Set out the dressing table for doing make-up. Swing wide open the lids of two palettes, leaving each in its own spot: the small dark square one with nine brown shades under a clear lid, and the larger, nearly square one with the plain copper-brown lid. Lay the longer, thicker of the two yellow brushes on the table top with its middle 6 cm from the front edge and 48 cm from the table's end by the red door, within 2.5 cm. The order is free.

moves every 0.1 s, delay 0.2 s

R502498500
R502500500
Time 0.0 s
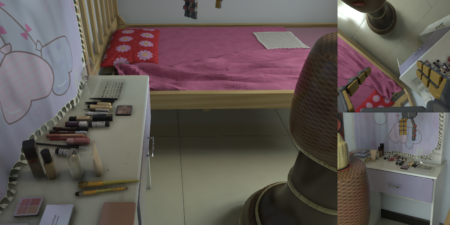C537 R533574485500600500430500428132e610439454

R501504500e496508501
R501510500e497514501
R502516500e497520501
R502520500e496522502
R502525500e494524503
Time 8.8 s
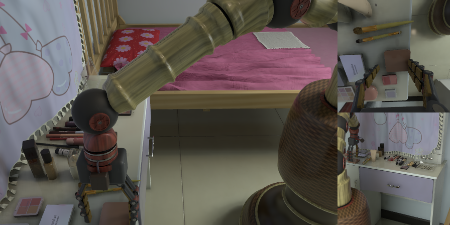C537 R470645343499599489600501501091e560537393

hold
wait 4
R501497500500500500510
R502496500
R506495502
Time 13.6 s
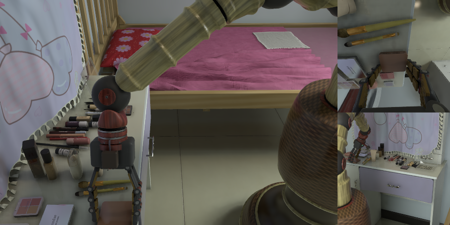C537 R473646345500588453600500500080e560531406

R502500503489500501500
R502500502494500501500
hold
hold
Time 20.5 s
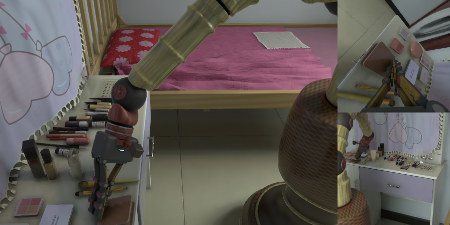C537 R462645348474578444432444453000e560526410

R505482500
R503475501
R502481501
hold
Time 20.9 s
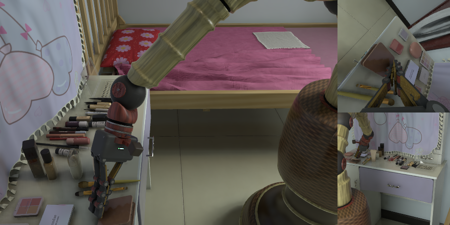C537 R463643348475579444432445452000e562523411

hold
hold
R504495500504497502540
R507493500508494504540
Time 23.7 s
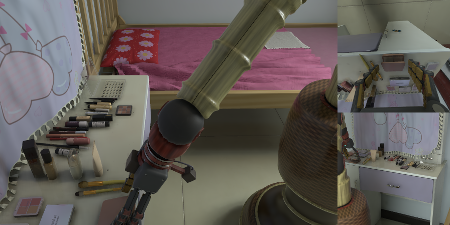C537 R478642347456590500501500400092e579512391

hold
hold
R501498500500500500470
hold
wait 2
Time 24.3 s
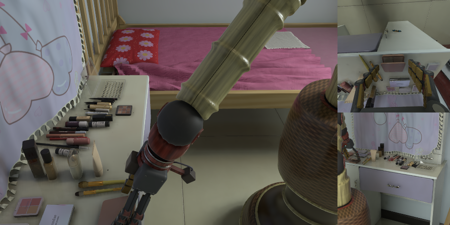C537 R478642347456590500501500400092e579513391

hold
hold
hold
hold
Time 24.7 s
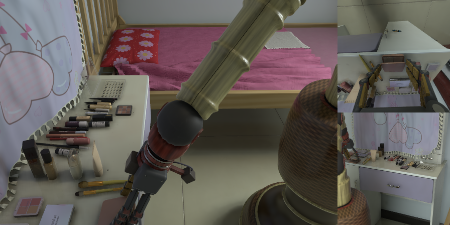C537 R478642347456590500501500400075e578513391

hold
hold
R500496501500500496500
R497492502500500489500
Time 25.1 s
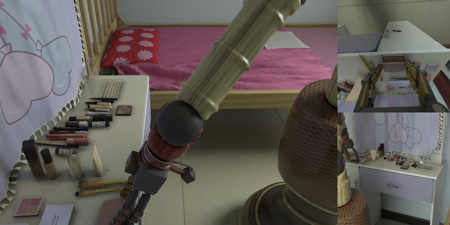C537 R478642347456590500501500400073e578513391

R495490501500500483500
R494490499500500481500
R494490499500500481500
R494490500499500481500
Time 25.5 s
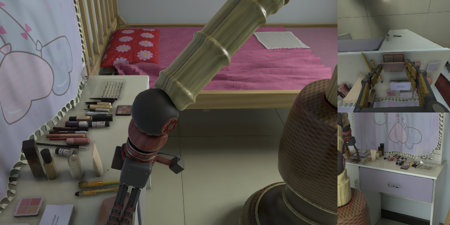C537 R476640347473596500501501400073e574515392

R493491500499501482500
R492492501500501482500
R495494501500500486500
R499497501500500493500
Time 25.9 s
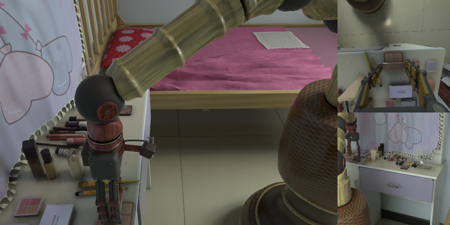C537 R472636347501600500500500400073e563528392

hold
hold
hold
hold
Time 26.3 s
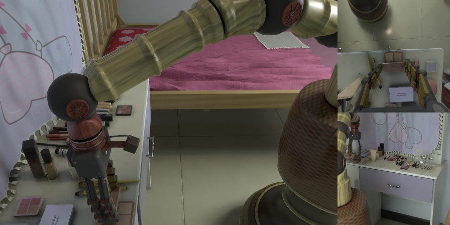C537 R471636347510599500501500400073e557540391

hold
R502498500500500500514
hold
hold
hold
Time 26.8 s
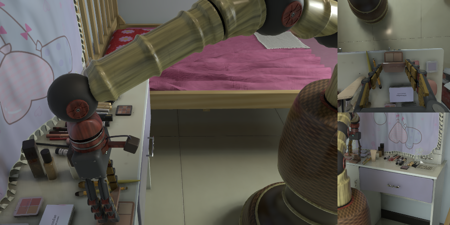C537 R471636347511599500501500400073e557540391

hold
hold
hold
hold
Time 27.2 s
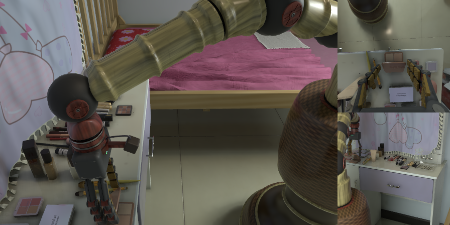C537 R471636347511599500501500400087e557540391

R502498501500501504500
R502497501499503512500
R504495500499504519500
R505494501499505522500
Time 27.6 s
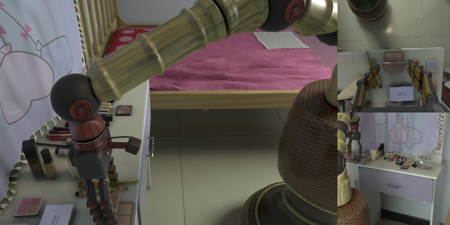C537 R471636347506600500499500400087e558538392

R504497501499506523500
R502499501499506523500
R502500500499505522500
R503500499499504521500
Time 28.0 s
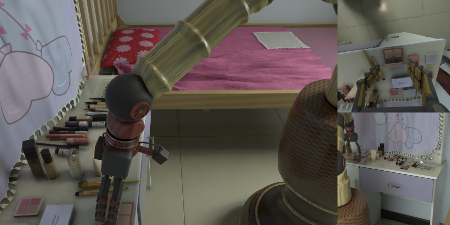C537 R472635348474597499491497400087e570518393

R503500499499504519500
R503500499499503513500
hold
hold
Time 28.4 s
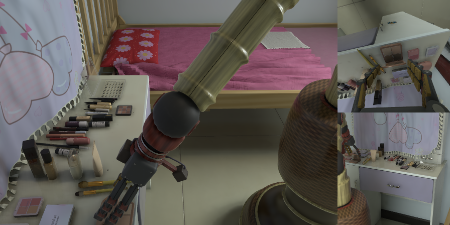C537 R473636348448585500486491401087e579511392

hold
R502498500500500500475
hold
hold
hold
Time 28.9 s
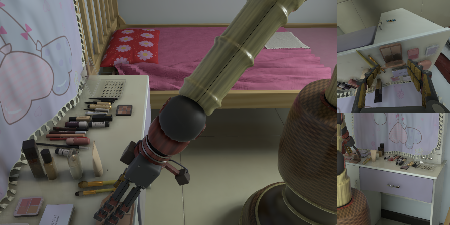C537 R473636347446584500486491401087e580511392

hold
hold
hold
hold
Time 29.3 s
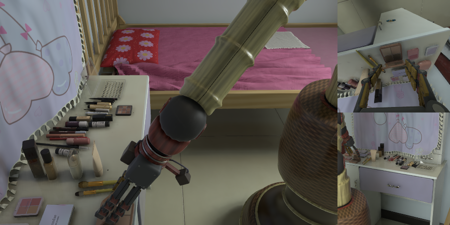C537 R473636347446584500486491401073e580511392

hold
R498497501500500495500
R494495502500500488500
R491494501500500483500
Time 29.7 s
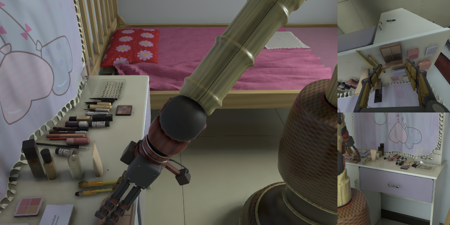C537 R473636347446584500486491401072e580511392

R491494500500500481500
R491495500499500481500
R491496500499500481500
R491497500500500482500
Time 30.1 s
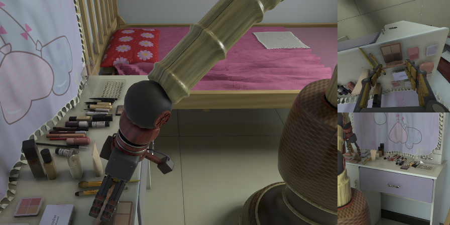C537 R469634348467594501484495401072e572516392

R491498500500500483500
R493499501500500486500
hold
R501500501501501499500
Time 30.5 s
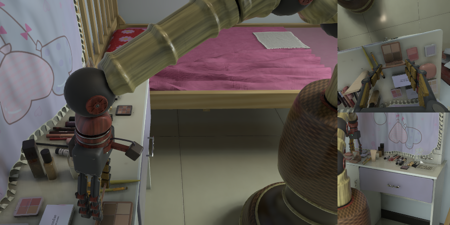C537 R464633347494600500484499401072e560533392

hold
R503500501
R502500501501500500514
hold
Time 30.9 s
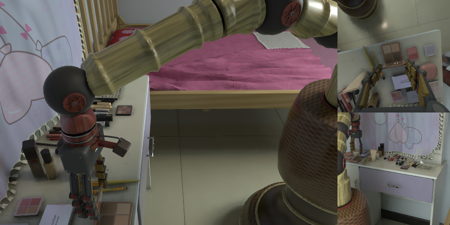C537 R463633347500600500483500401072e557540392

hold
hold
R502497500500500500500
hold
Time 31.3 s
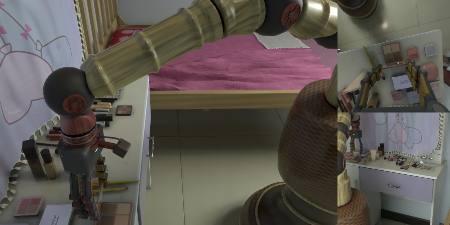C537 R463634347501600500483500401078e556540392

R502498501500500503500
R503497501500500511500
R504494500500500518500
R504492500500500523500
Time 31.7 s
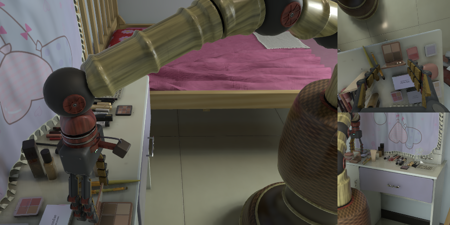C537 R463634347499600500483500401086e557539392

R503494500501500524500
R503497500501500525500
R503498500500500525500
R504499499500499522500
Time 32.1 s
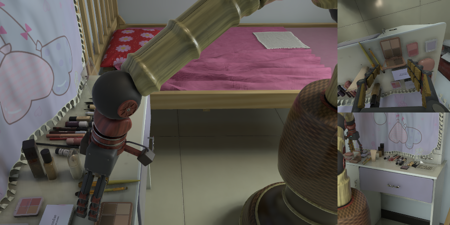C537 R464632348469595500484495401086e569519393

R503498498500499519500
R503499498500499516500
R503499498500499510500
R502498499500500504500
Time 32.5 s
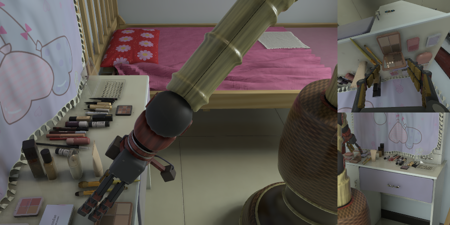C537 R464633348441580500486490401086e578513392

hold
hold
hold
R502498501500500500476
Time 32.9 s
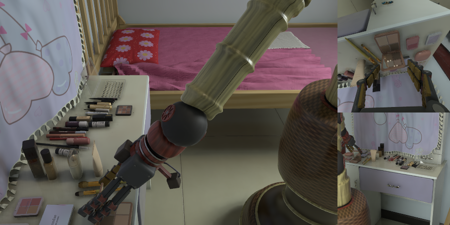C537 R465633347434575500488489401086e580514392

hold
hold
hold
hold
hold
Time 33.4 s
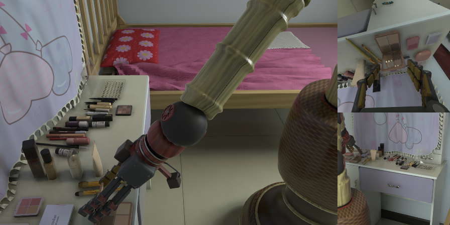C537 R465633347434575500488489401083e580514392

hold
hold
hold
R499498500500500496500
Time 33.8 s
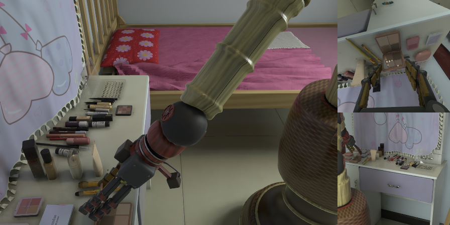C537 R465633347434575500488489401073e580514392

R496498501500500490500
R493499502500500486500
R493500501500500485500
R494501500500500484500
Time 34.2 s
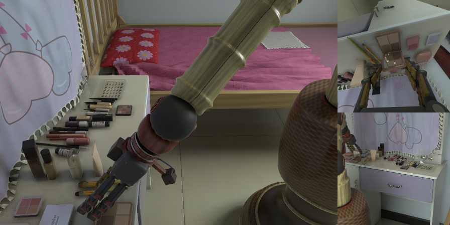C537 R463632348442581500486490401073e578513392

R495501500500500484500
R495502500500500485500
R495503500500500485500
R494504501500500485500
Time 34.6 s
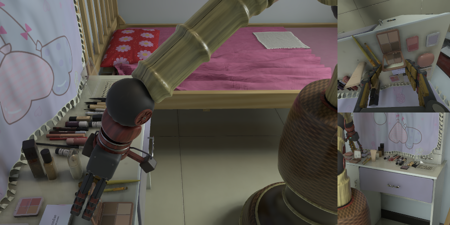C537 R460633347463593500484494401073e570519392

R494505501500500485500
R496504501500500488500
hold
hold
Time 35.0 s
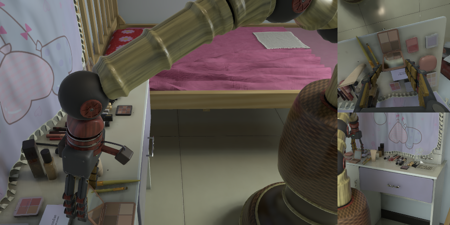C537 R457634347486599500484498401073e560534392

hold
R502497501500500500500
hold
hold
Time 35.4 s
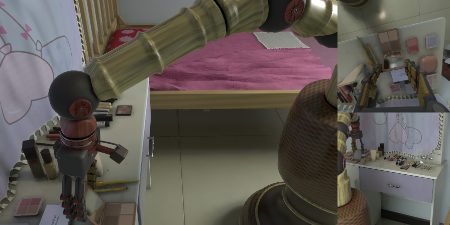C537 R456634347488599500484498401073e557539392

hold
R502497500500500500515
hold
hold
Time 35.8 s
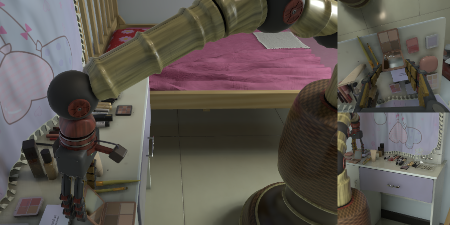C537 R456634347489599500484498401073e557539392

hold
hold
hold
hold
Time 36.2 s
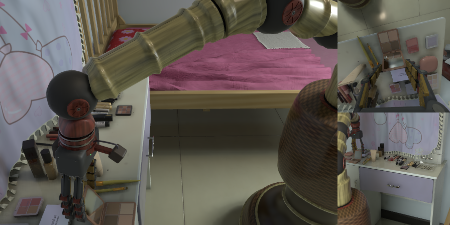C537 R456634347489599500484499401077e557539392

hold
hold
R503495500500500501500
R503491500
R503481500500501501500
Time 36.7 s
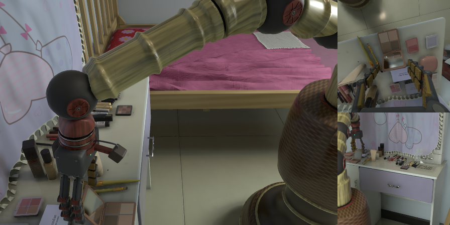C537 R456634347489599500484499401088e557539392

R502473501
R502476501
hold
R502498500
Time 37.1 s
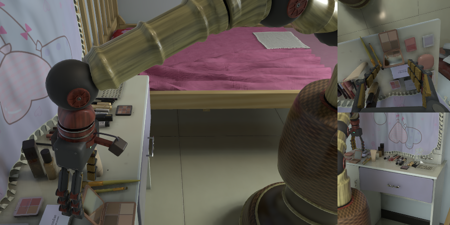C537 R456627347488599500483498401088e558535392

hold
R502498500500500500460
R503493501500500500460
R503488503500499500460
